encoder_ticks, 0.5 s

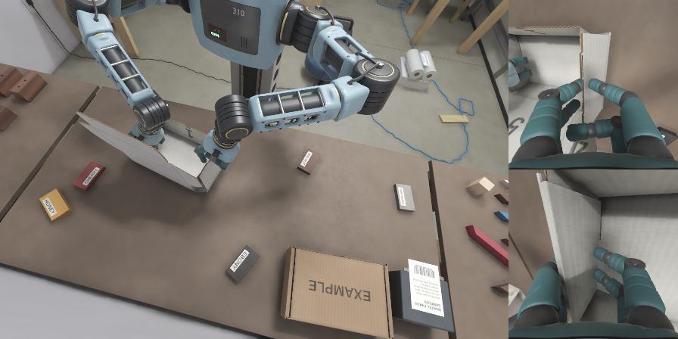R joints 103 13 -120 86 -85 90 158, 481 -128 826, 1 -46 -89, -2 89 -46, 6, tips 19 -14 132, 19 8 130, -19 7 130, -19 -15 132. L joints 104 50 -101 102 -71 76 141, 479 147 925, 1 -28 -96, -2 96 -28, 0, tips 18 1 128, 19 -13 132, -19 -28 131, -19 -21 84. Torso joints 610. Base. Camera 728 349 1489, -43 -15 -89, -43 90 6
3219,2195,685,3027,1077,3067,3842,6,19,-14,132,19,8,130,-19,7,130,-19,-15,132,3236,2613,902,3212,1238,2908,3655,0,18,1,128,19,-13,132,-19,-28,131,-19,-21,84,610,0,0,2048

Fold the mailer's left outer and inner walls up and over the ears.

3220,2266,706,3072,1078,3010,3826,0,19,-6,129,19,3,130,-19,4,130,-19,-2,127,3244,2523,904,3183,1229,2921,3718,0,18,-5,124,19,4,125,-19,-28,131,-19,-21,84,610,0,0,2048
